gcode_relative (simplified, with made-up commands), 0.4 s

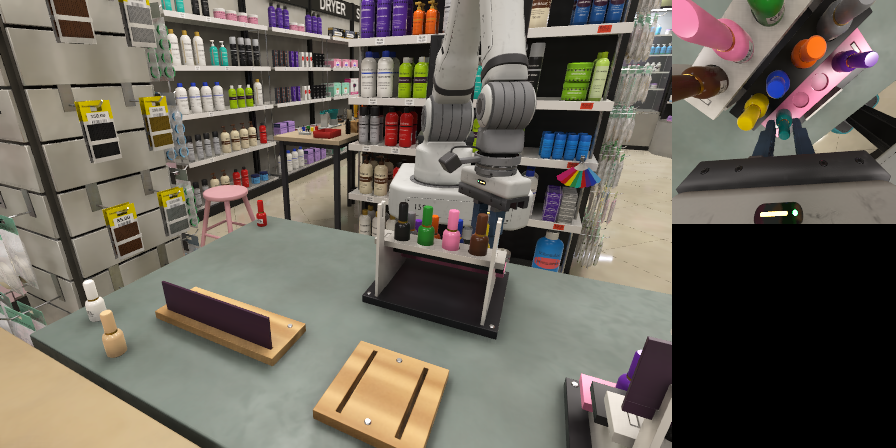R 432 88 93, 0 0 -100, -79 -61 0, 24. Base. Camera 1072 13 366, -88 -27 -38, -29 96 -1

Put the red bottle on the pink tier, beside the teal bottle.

G91 G1 X-2.2 Y-7.4 Z45.0 A0.0 B0.0 C-1.5 S31.7
